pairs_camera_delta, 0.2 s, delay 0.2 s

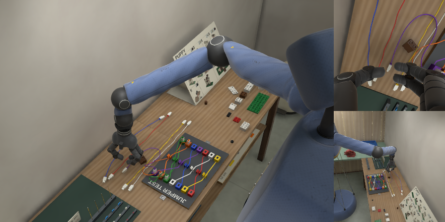R -187 222 1765, -4 74 67, 96 21 -17, 19, tips 0 -21 158, 15 20 160, -15 20 160. Base. Camera 1445, -1 -72 -69

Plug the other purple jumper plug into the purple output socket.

position x=+2 y=+20 z=+16 rotation rx=-0.3 ry=+0.5 rz=-1.0 grip=+1 thumb thumb_x=+0 thumb_y=+0 thumb_z=+0 index index_x=+0 index_y=+0 index_z=+0 middle middle_x=+0 middle_y=+0 middle_z=+0 | base forward=+0 left=+0 turn_left=+0.1
